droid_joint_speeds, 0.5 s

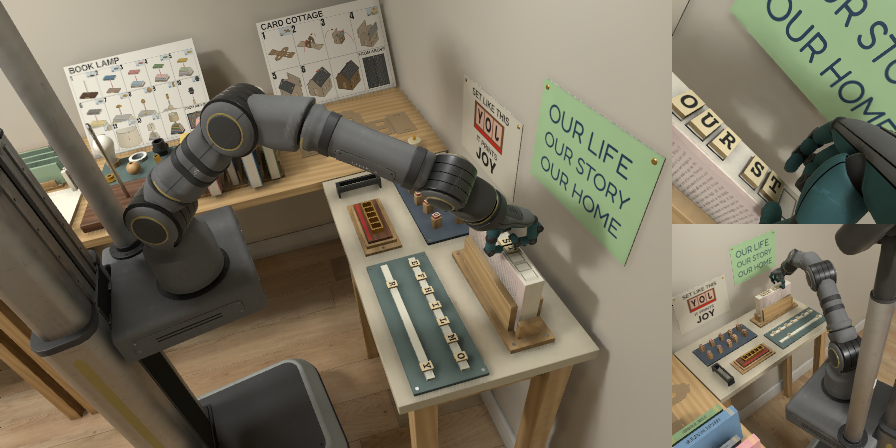R joints 29 42 -11 71 41 36 -52, 579 -305 145, 6 -1 -100, 98 -19 6, 18, tips 14 18 90, 14 61 91, 6 36 62. Torso joints 524. Base. Camera 183 -730 713, 19 74 -65, 92 -37 -15

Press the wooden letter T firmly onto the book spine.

[0.05, -0.05, 0.06, 0.14, 0.05, -0.06, -0.12, 0.78, 0.000, 0.000, 0.000, 0.000, 0.000, 0.000, 0.000, 0.000, 0.000, 0.000, 0.000, 0.000, 0.000]
